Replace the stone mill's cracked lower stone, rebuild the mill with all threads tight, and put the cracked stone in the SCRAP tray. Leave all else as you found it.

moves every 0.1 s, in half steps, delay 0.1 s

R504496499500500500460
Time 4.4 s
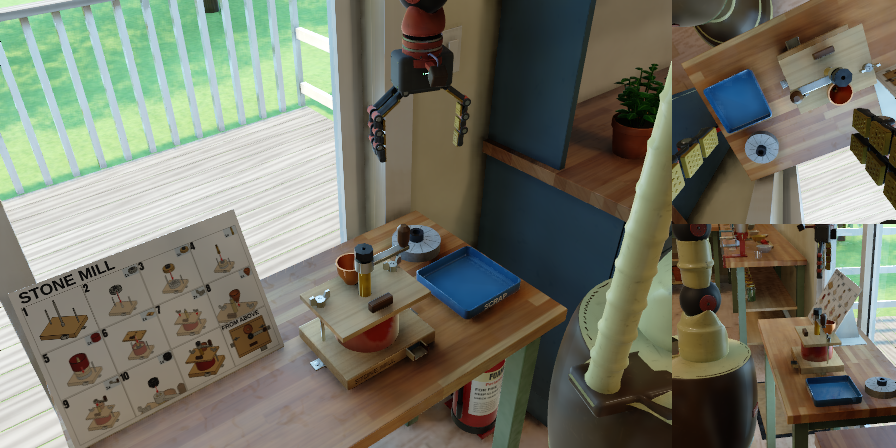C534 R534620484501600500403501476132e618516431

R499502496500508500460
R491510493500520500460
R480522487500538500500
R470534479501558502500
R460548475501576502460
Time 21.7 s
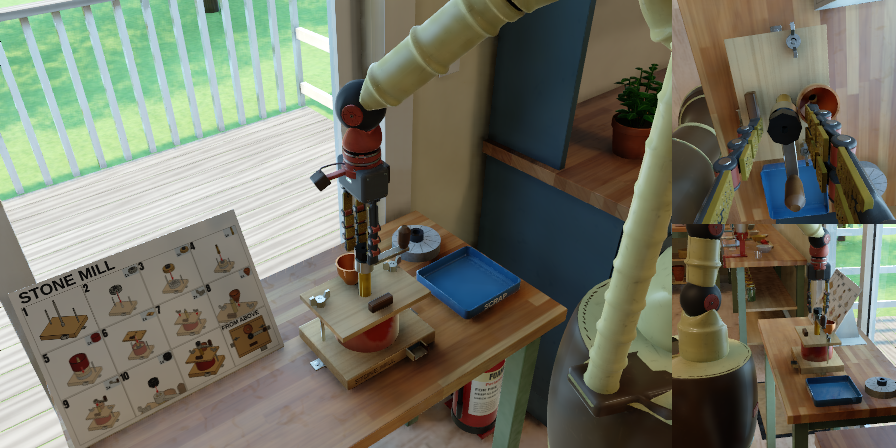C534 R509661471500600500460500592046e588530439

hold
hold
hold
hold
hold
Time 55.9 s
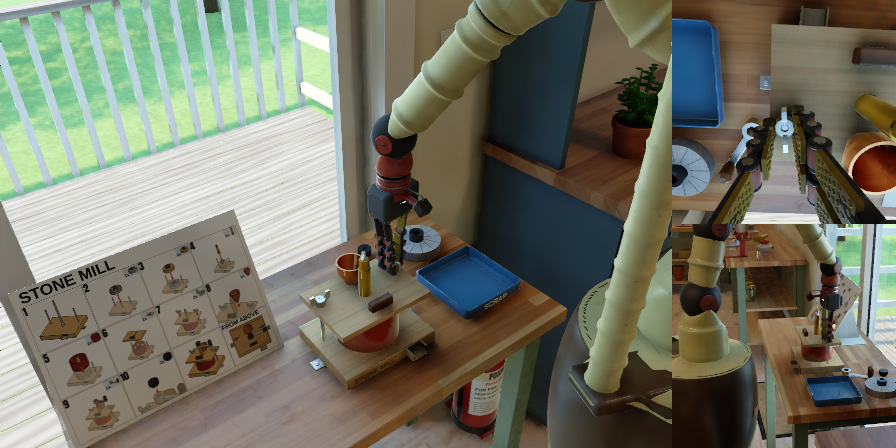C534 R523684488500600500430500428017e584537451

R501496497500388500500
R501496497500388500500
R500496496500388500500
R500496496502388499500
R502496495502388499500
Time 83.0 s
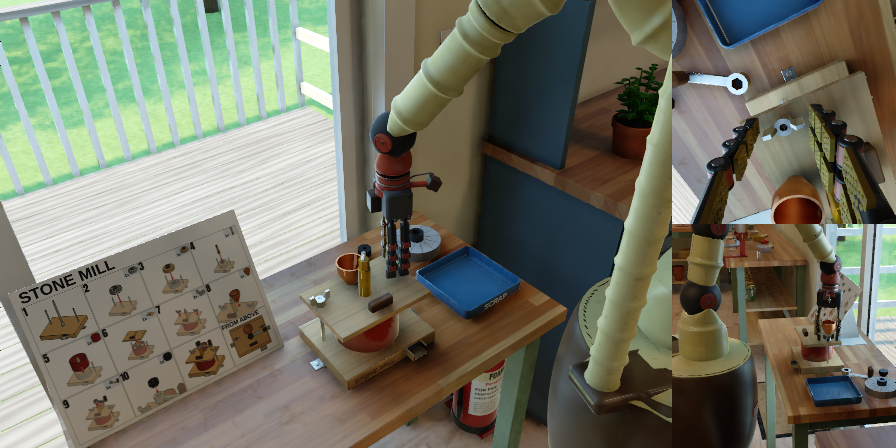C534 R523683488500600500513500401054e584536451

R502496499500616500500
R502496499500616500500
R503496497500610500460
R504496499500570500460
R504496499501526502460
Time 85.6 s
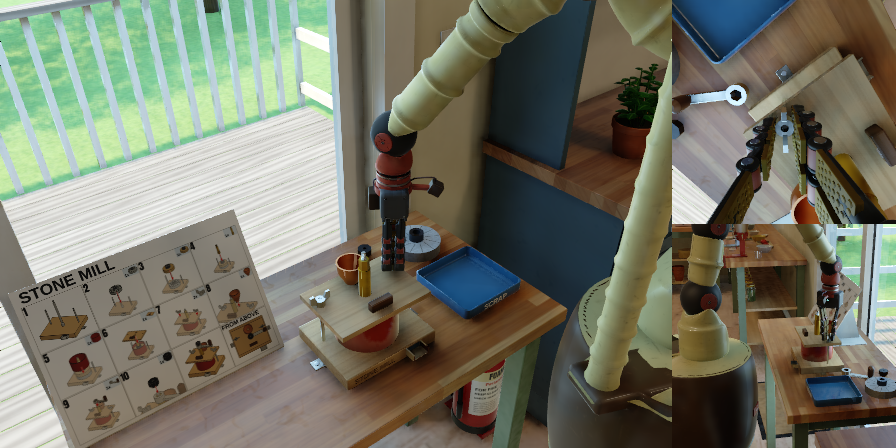C534 R523683488500600500500500400017e585536451

R500494496500396500500
R503494497500396500500
R503494497500396500500
R503496497500404500500
R503494497500438500500
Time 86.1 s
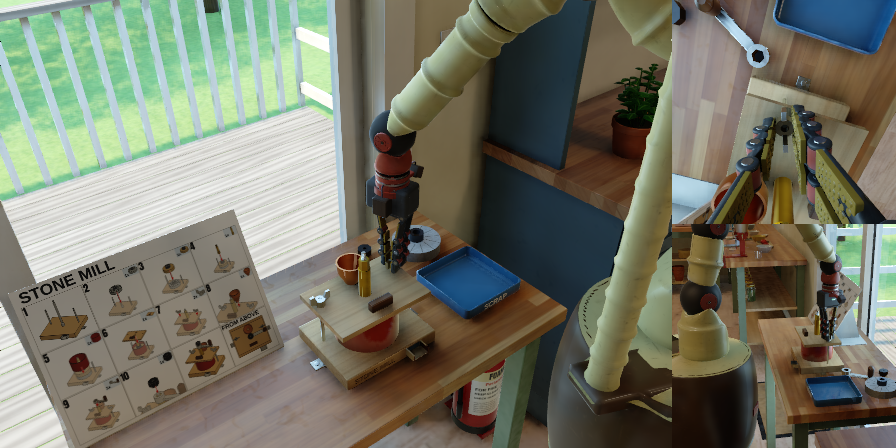C534 R523682488500600500586500449017e585536451

R503492497
R503490497
R503490497
hold
R503494497
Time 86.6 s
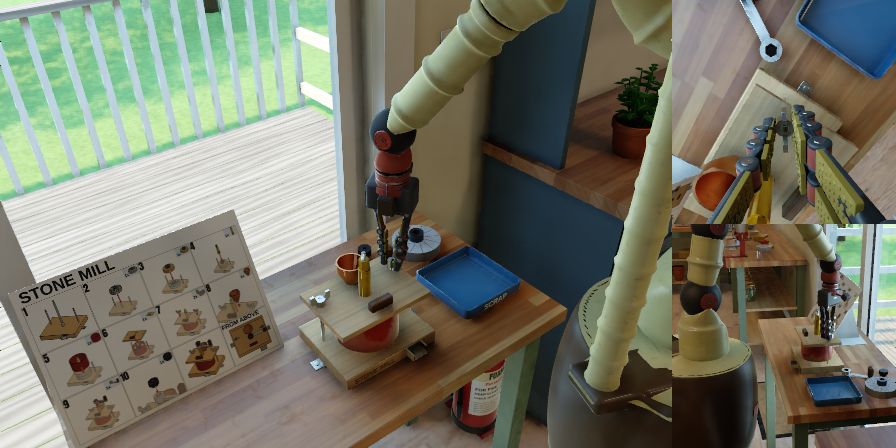C534 R523681488500600500594500466017e585536450

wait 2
R504482499
R506470498
R519460493500510500500
R535460486500524500500
R554474479500538500500
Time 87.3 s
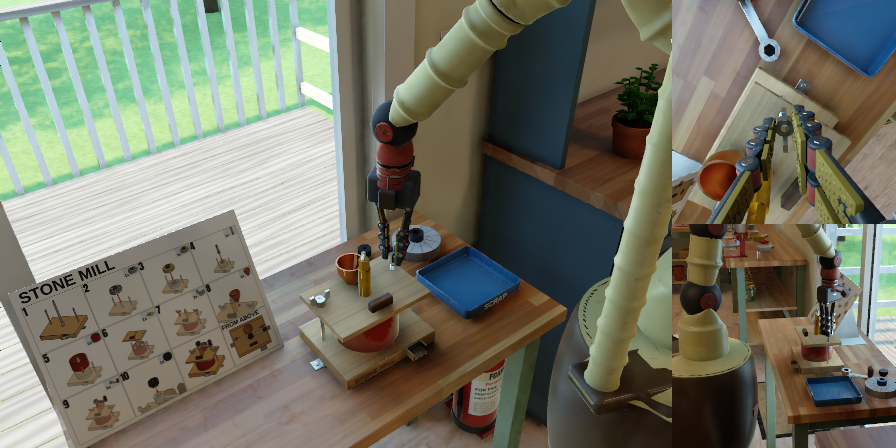C534 R524678488500600500594500465017e588533449

R569494473498546501500
R578516469498552501500
R580530469499554498500
R574556471499550498500
R561582476499542498500
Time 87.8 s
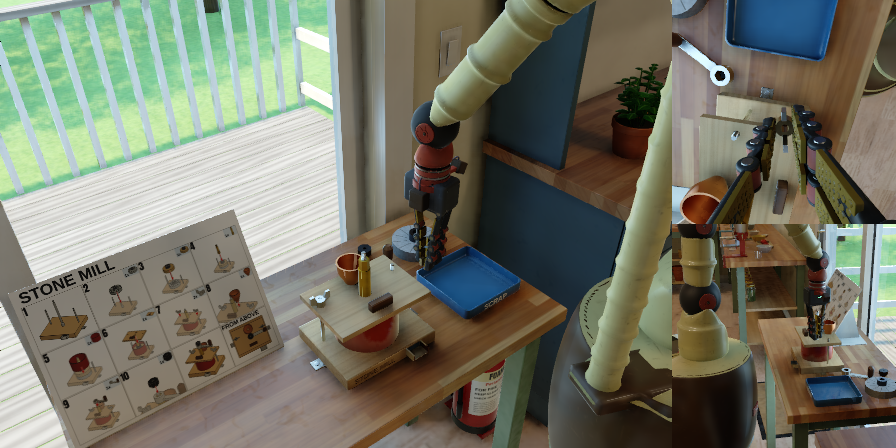C534 R542677481499600500570500428017e599528444

R537598485500524500500
R513598495502508499500
R504584499
R502568499501500502500
R503544497
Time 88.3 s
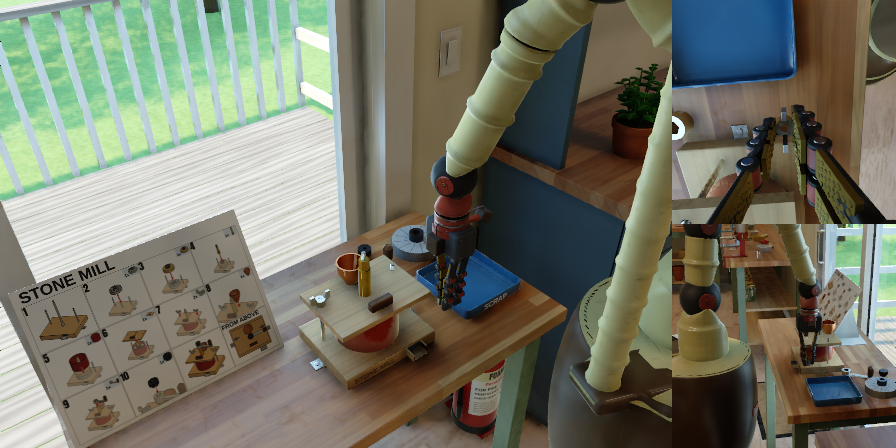C534 R550700478501600500554499416017e589539451

R504526499
hold
R502500499
hold
hold
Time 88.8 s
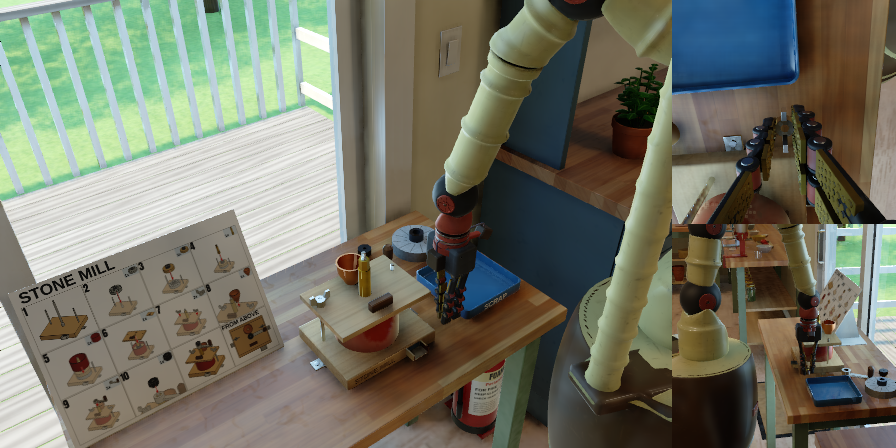C534 R550709478500600500554500416017e585543454

hold
R502508499
R502520499
R502524499500502500500
R502520499
R504514499
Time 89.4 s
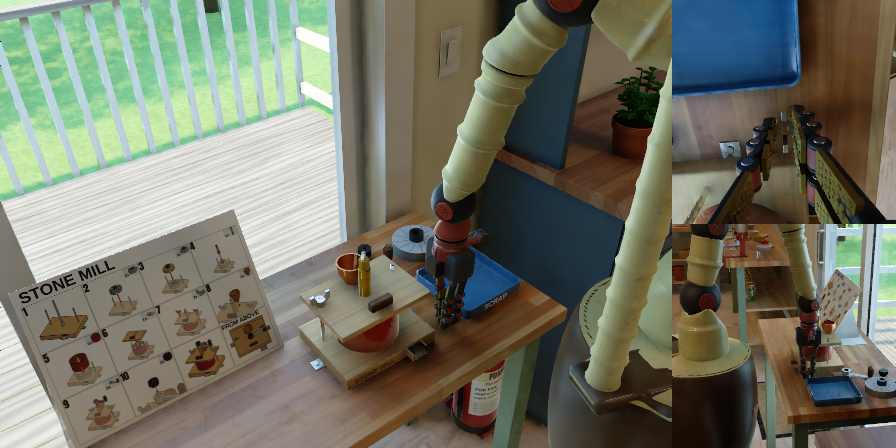C534 R550713478500600500553500415017e582546456

R503510497500500500519
hold
hold
hold
hold
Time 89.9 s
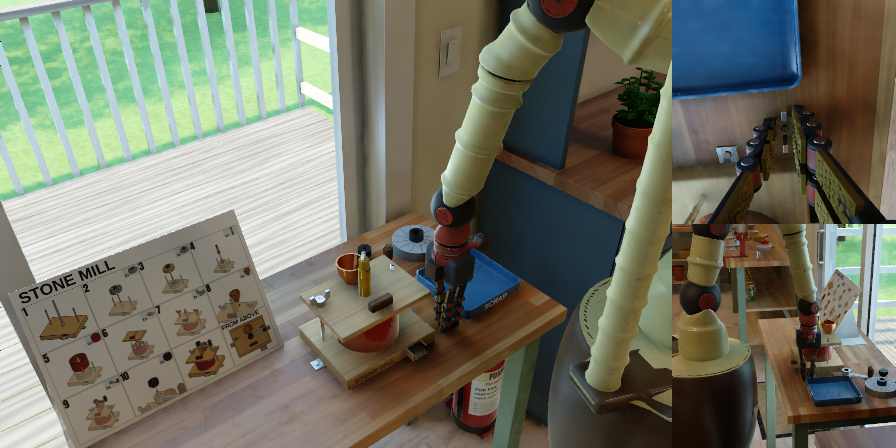C534 R550715478500600500553500415017e581548457

hold
hold
hold
hold
hold
R502488499
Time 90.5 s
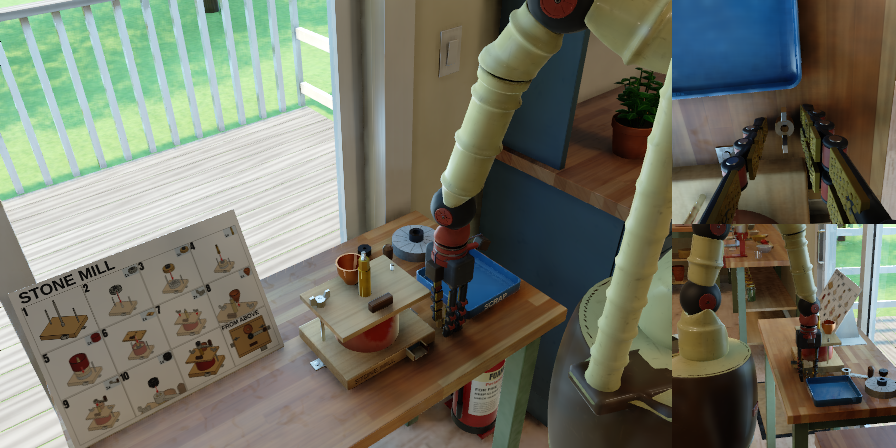C534 R550716478500600500553499415036e581548457

R502478499
R502466499
R504452499
R502426499
R502400499
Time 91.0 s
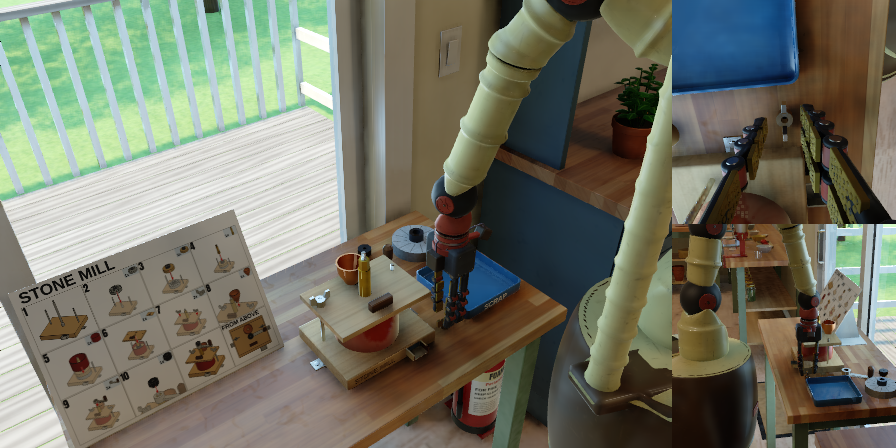C534 R550708478500600500553500415036e584544455

R499382498500504500500
R491376495500514500500
R473380491500540500500
R452388487499568498500
R436406484497588499500
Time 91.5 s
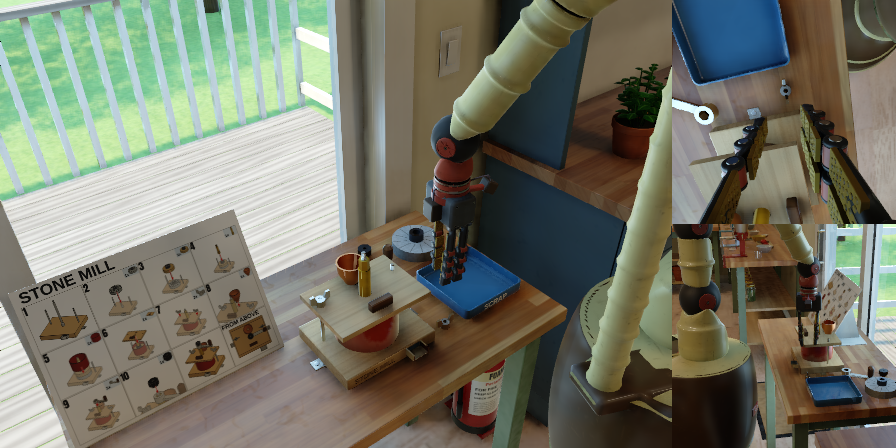C534 R548680477499600501541501409036e601528442

R429420483497598499500
R428432481498602501500
R430434480498602501500
R433440481498600501500
R433446483498600501500
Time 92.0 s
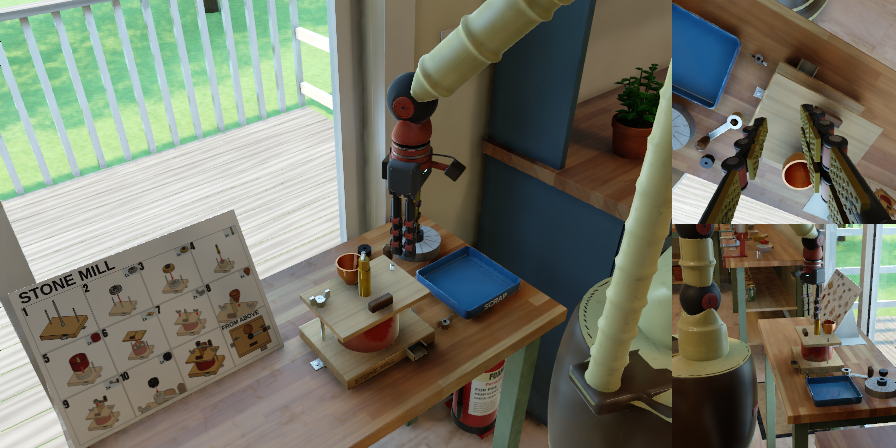C534 R528658472500600501449501414036e602524437

R433468481498600501500
R431486482499602503500
R430498480499602503500
R431498482499602503500
R437502482499594503500
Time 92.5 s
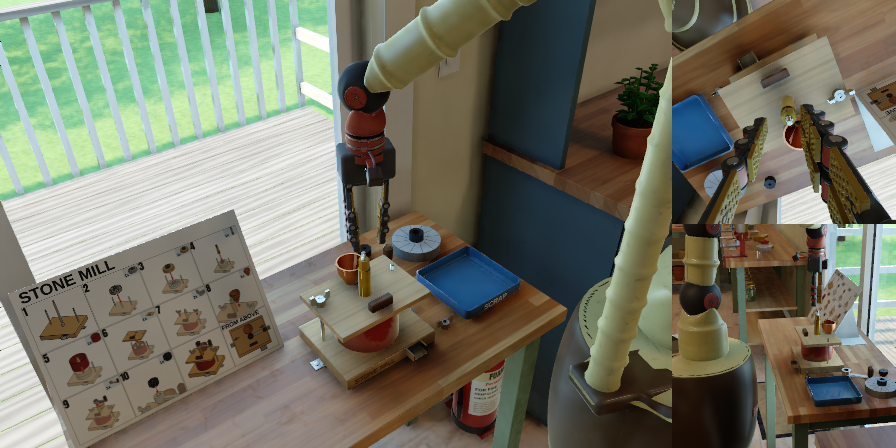C534 R511653468501600500402501480036e592526437

R444510483499586503500
R449532486499578503500
R450552487501574502500
R452570487500572500500
R456576487499566503500
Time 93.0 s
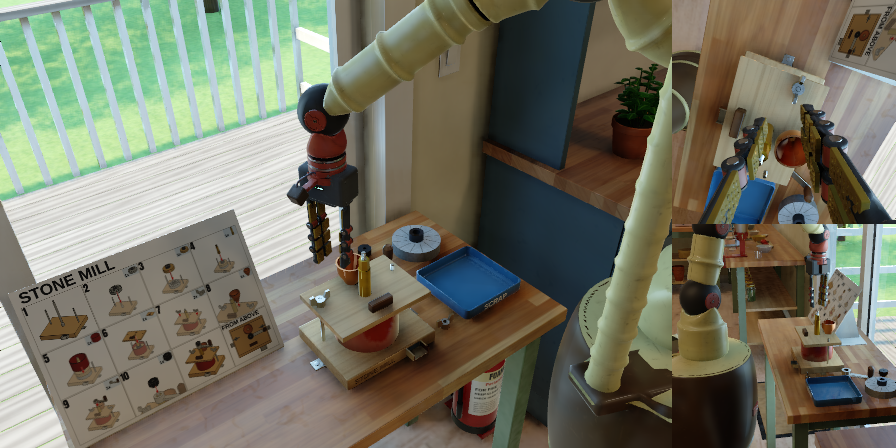C534 R493662464501600500420501561036e579533438

R470574490499548503500
R487562494501526502500
R497550497501512504500
R501540497
R504530499
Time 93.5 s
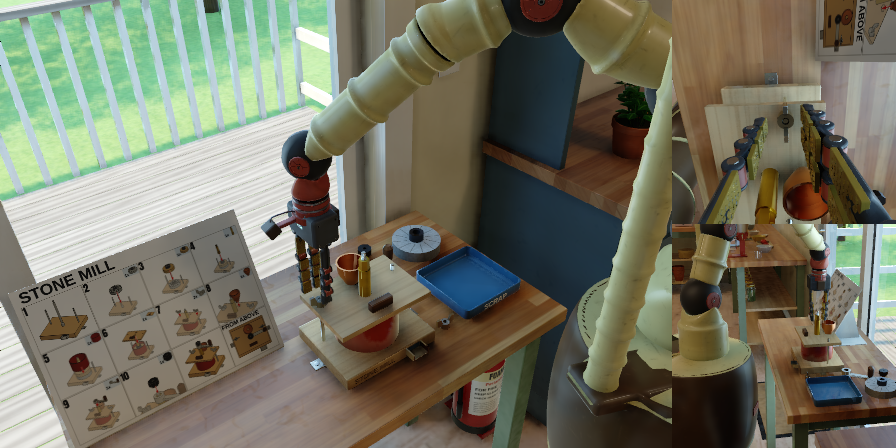C534 R487679463500600500443500582036e567543440

R504520499500498500500
R502508499
hold
hold
hold
R503496501
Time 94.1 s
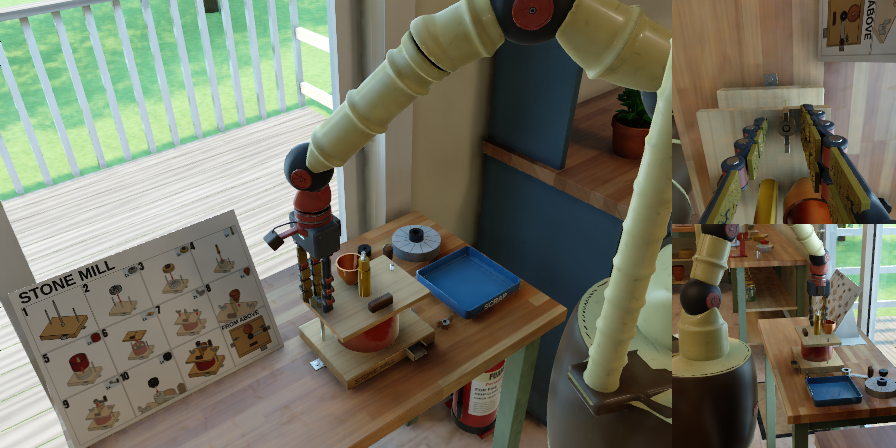C534 R487684463500600500442500582036e564546441

R501498504501502502473
hold
hold
hold
hold
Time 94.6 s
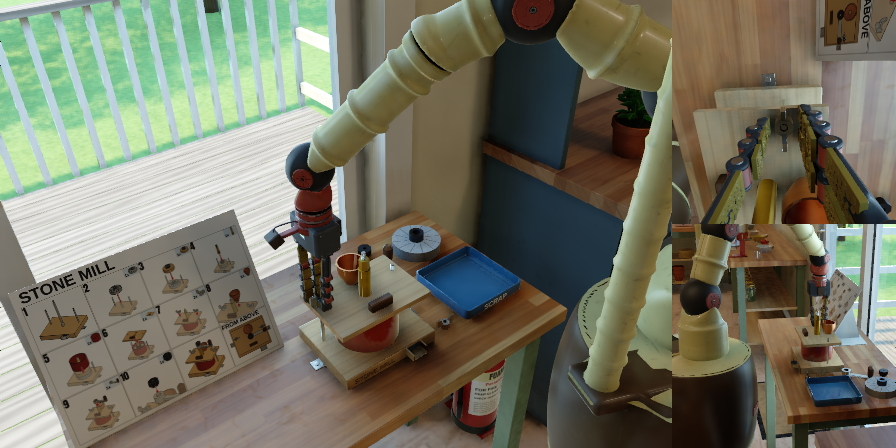C534 R487684464500600500443500582030e565546441

hold
hold
hold
R502496499500500500500
hold
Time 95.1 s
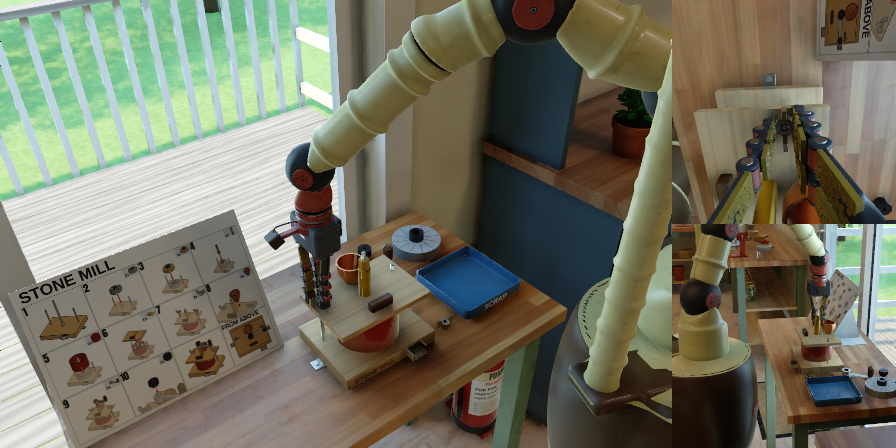C534 R487684463500600500443500582017e564546441

R502496499500492500500
R502496499500452500500
R502494499500408500500
R502494499502386499500
R502494499502382499500
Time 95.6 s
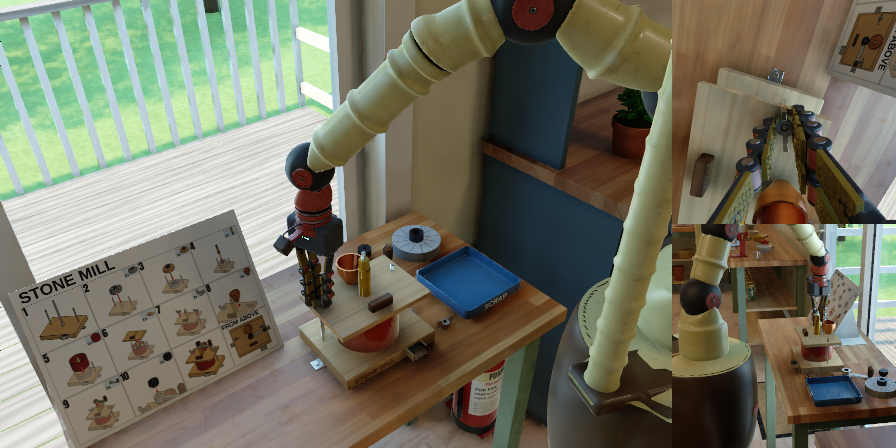C534 R487684464500600500413500550017e564546441

R502494499502382499500
R501494497500382500500
R501494497500382500500
R501494497500382500500
R501494497501382502500
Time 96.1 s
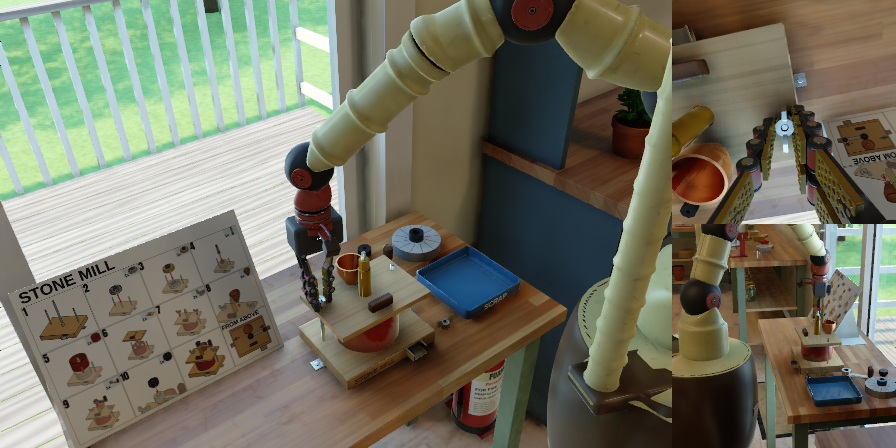C534 R487684464500600500415500447017e564546441

R501494497503382501500
R503494497503382501500
R503494497502380499500
R503494497502380499500
R503494497502382499500
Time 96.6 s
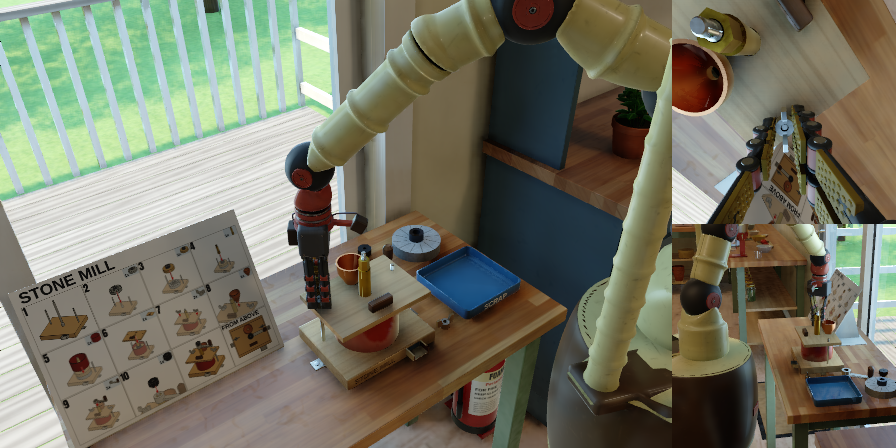C534 R487684464500600500508500400017e565546441

R503494497502382499500
R504494499502382499500
R504494499502382499500
R504494499501382502500
R504494499501382502500
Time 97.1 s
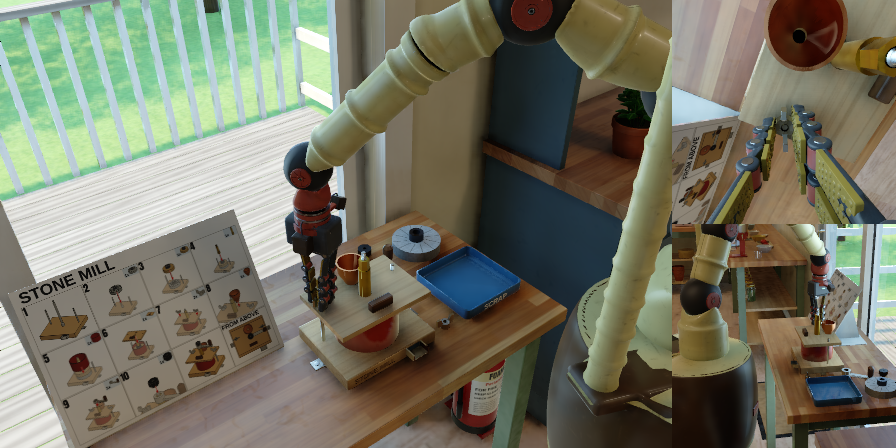C534 R487684464500600500592500460017e564546441

R504494499503382501500
R504494499503380501500
R504494499503380501500
R504494499502382499500
R504494500502390499537
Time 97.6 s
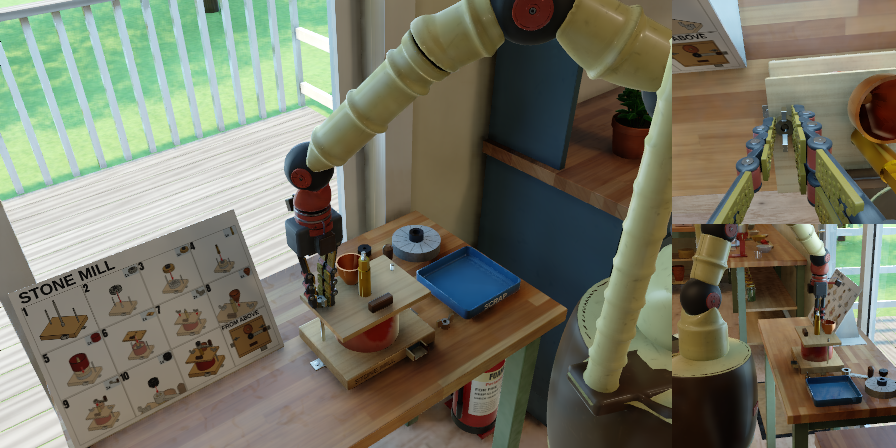C534 R487684463500600500578500563017e565546441

R504494500500430500500
R503494501500474500500
hold
hold
R503498497
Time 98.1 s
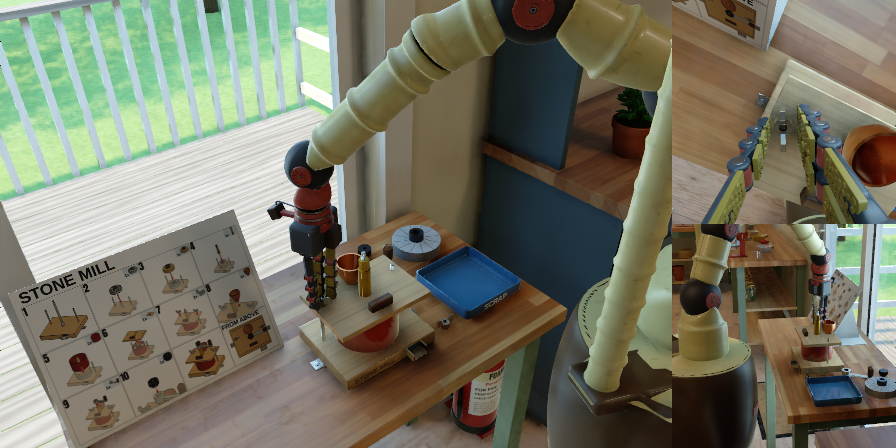C534 R487683464500600500546500589033e565546441

hold
hold
R502496499501506502500
R502496499501546502500
R504496499500590500500
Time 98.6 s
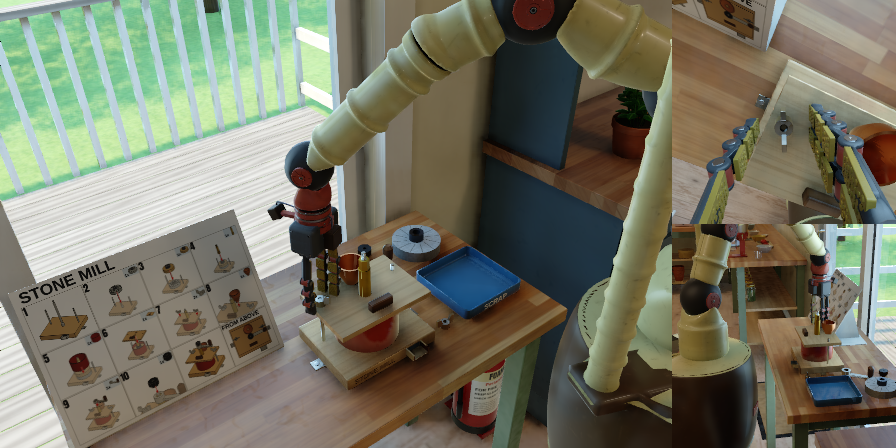C534 R487683464500600500550500586054e565546441

R503496497500610500500
R501498497500614500500
R502498499498614501500
R504496499498614501500
R504496499500616500500
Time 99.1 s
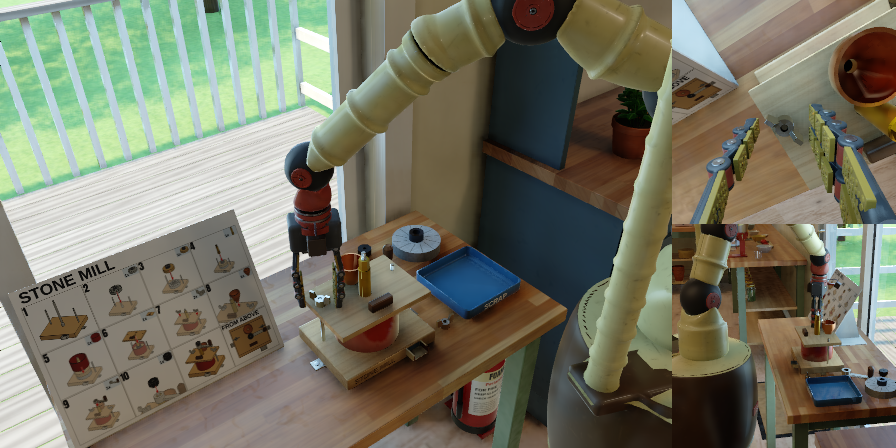C534 R487684464500600500600500504054e565546441

R504496499500616500500
R502496499500614500500
R502496499498614501500
R501496497498614501500
R504496499500614500500
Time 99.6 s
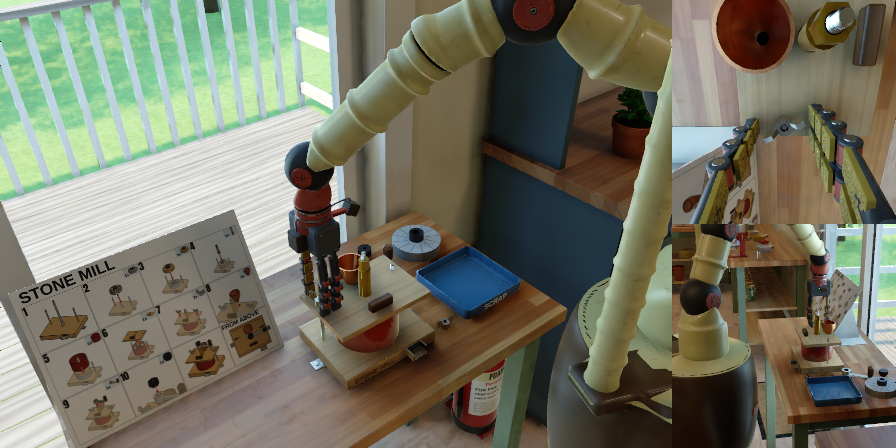C534 R487684464500600500552500415054e565546441

R504496499500614500500
R504496499498614501500
R502496499498614501500
R502496499500614500500
R503496497500614500500
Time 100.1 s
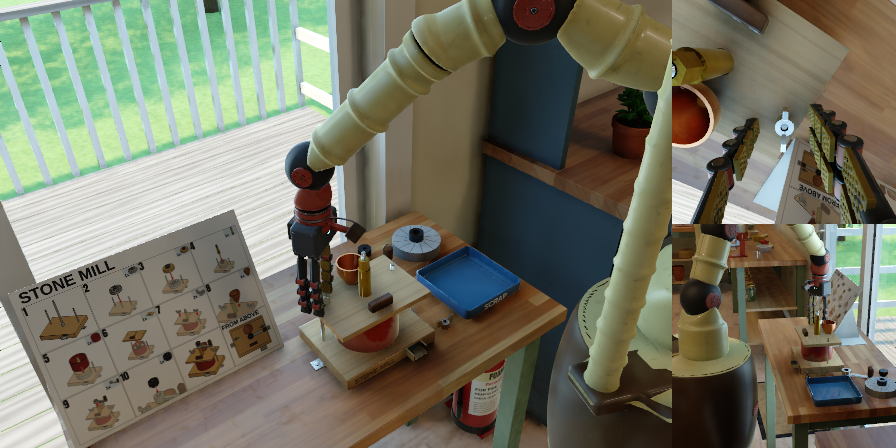C534 R487684464500600500461500408054e565546441

R503496497498614501500
R504496499498616501500
R502496499500616500500
R502496499500614500500
R501496497498614501500
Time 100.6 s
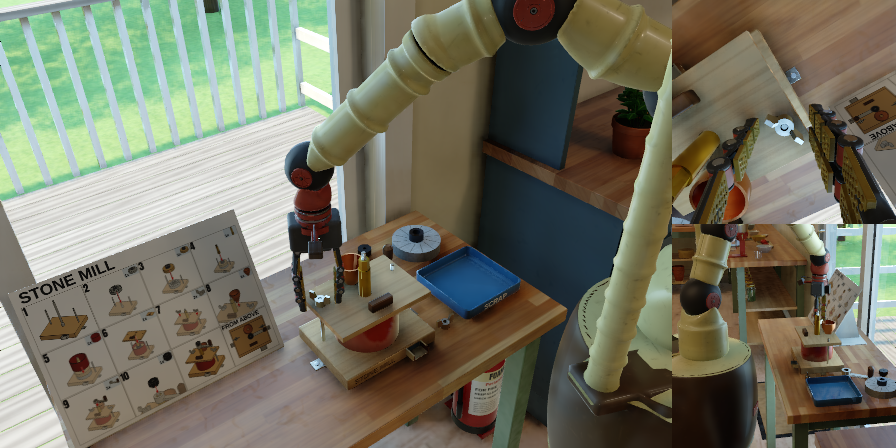C534 R487684464500600500400500499054e565546441

R504496499498614501500
R504496499500614500500
R504496499500614500500
R501496497500614500500
R502496499500614500500
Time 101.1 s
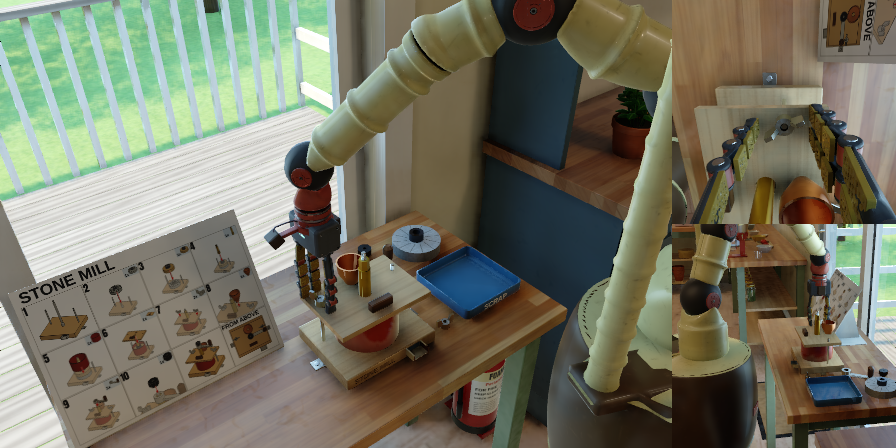C534 R487684464500600500441500580054e565546441

R502496499500606500460
R504496499501568502460
R503496497501526502460
hold
R502496499500500500460
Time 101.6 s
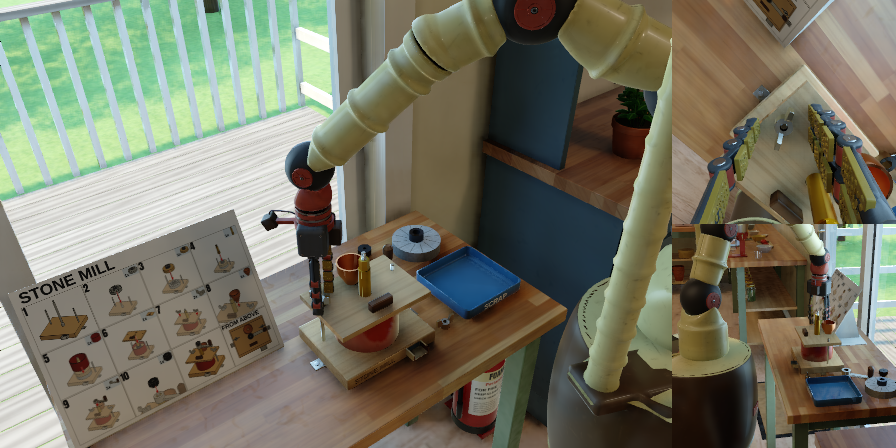C534 R487683463500600500509500600050e565546441

R502498499500500500462
hold
hold
hold
hold
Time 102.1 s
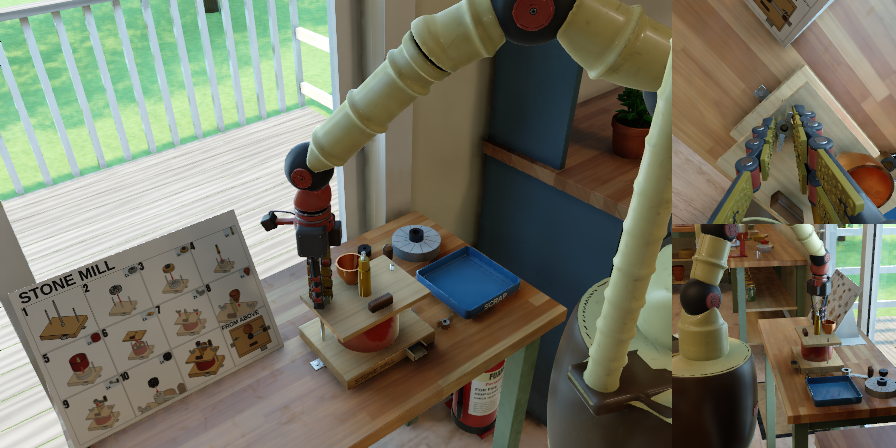C534 R487684463500600500509500600018e565546441

hold
hold
hold
hold
R502494499500452500500
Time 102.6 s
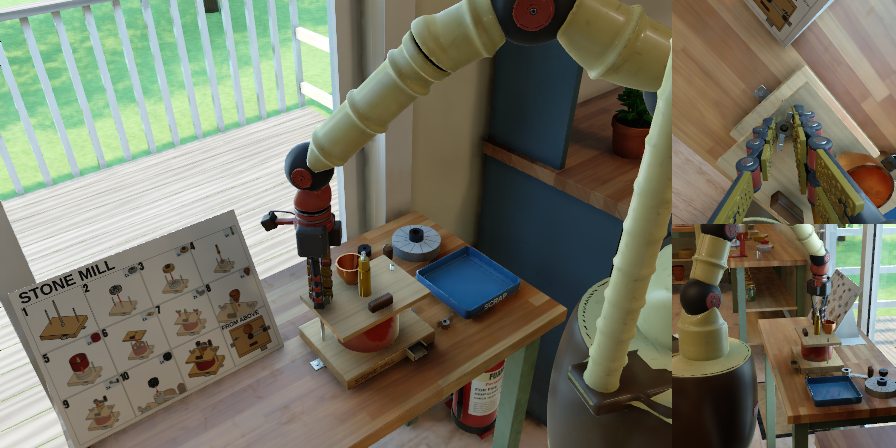C534 R487684463500600500509500600017e565546441

R502494499500406500500
R502494499500386500500
R502494499502386499500
R502494499503386501500
R502494499503384501500
